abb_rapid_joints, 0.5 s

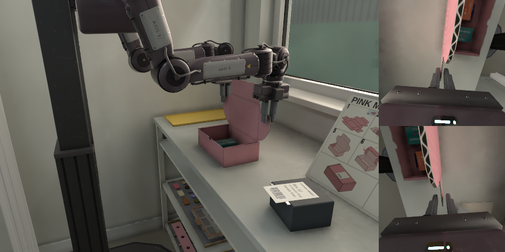R joints 15 -5 0 81 -17 -97 -71, 521 -155 179, -2 5 -100, 100 1 -2, 20. L joints 14 -6 2 82 -25 -98 -64, 516 159 180, -2 -6 -100, -100 -4 2, 9. Torso joints 933. Base. Camera -40 -933 477, 31 89 -32, 94 -34 -3
T_ROB_R: MoveAbsJ [14.8,-5.4,-0.3,81.2,-17.5,-97.5,-71.4], vmax, fine, tool0;
T_ROB_R: g_MoveTo 19.9;
T_ROB_L: MoveAbsJ [13.9,-6.1,2.5,82.5,-24.8,-97.7,-64.0], vmax, fine, tool0;
T_ROB_L: g_MoveTo 8.9;
Set_torso [933.0];
Set_base [0.0,0.0,0.0];

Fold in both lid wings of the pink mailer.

T_ROB_R: MoveAbsJ [8.2,-4.0,-4.6,89.2,-8.1,-95.6,-56.0], vmax, fine, tool0;
T_ROB_R: g_MoveTo 1.2;
T_ROB_L: MoveAbsJ [7.4,-4.5,-2.3,90.1,-15.6,-95.7,-48.5], vmax, fine, tool0;
T_ROB_L: g_MoveTo 0.0;
